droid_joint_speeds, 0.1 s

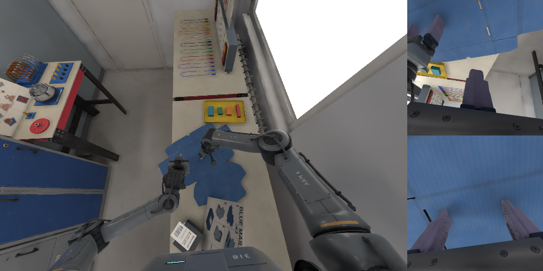R joints 63 6 -116 61 -50 -12 120, 458 -44 32, 6 3 -100, -46 89 0, 86. L joints 8 31 -68 117 55 -70 15, 398 104 189, 61 -2 -79, 3 100 0, 0. Torso joints 665. Base. Head -4 67. Camera 218 -4 924, 39 -3 -92, -7 -100 0

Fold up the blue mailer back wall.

[-0.08, -0.55, 0.01, -1.21, -0.03, 0.57, -0.49, 0.09, -0.21, 0.11, 0.04, 0.09, -0.63, 0.28, 0.09, 1.00, 0.000, 0.000, 0.000, 0.00, 0.00, 0.00]
